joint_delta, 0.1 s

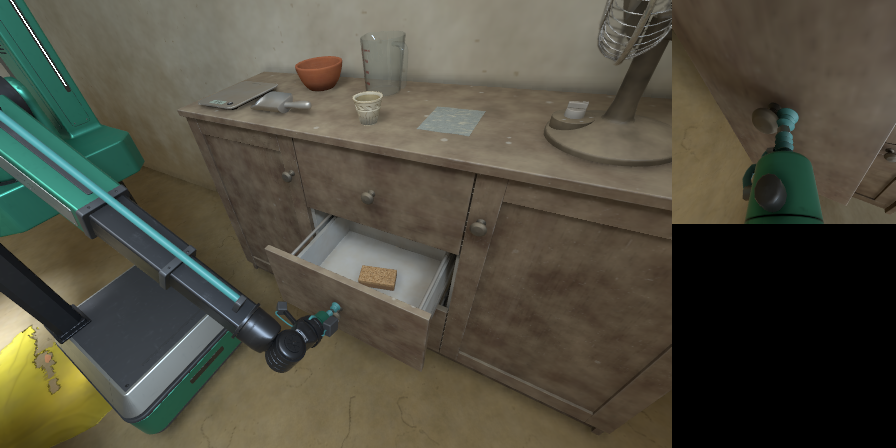R joints -5 56 162 147 72 -74 -36, 700 229 102, -1 91 -40, -9 40 91, 40. Torso joints 463. Camera 1015 -122 773, -47 60 -64, 84 54 -11

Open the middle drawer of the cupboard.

R547499500500475464486500
